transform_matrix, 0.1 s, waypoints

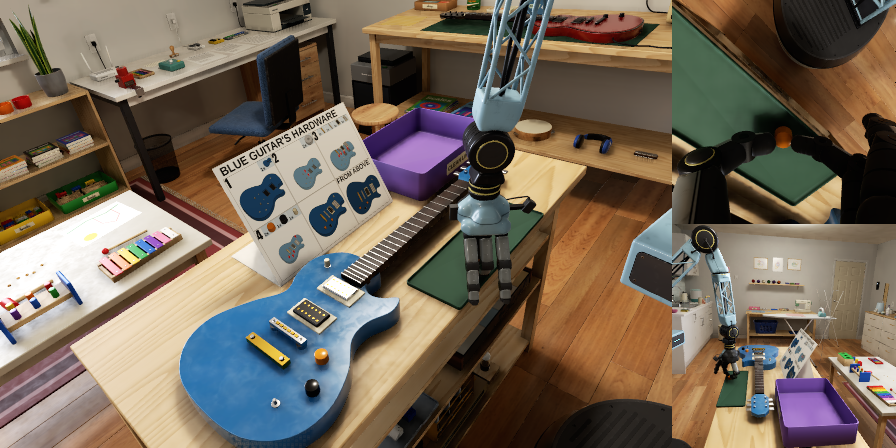R 461 177 27, -2 2 -100, -77 63 3, 17, tips 0 -22 158, 30 107 170, 0 18 160, -30 107 170. Camera -12 812 698, 70 -43 -57, -59 -80 -12
matrix: -0.633 -0.774 -0.018 0.461 -0.774 0.632 0.022 0.177 -0.006 0.028 -1.000 0.027; gripper: 0.017; thumb: 0.000 -0.022 0.158; index: 0.030 0.107 0.170; middle: 0.000 0.018 0.160; ring: -0.030 0.107 0.170

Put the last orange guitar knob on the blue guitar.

matrix: -0.633 -0.774 -0.018 0.460 -0.774 0.632 0.022 0.205 -0.006 0.028 -1.000 0.088; gripper: 0.002; thumb: 0.000 -0.019 0.156; index: 0.030 0.100 0.174; middle: 0.000 0.013 0.157; ring: -0.030 0.101 0.173
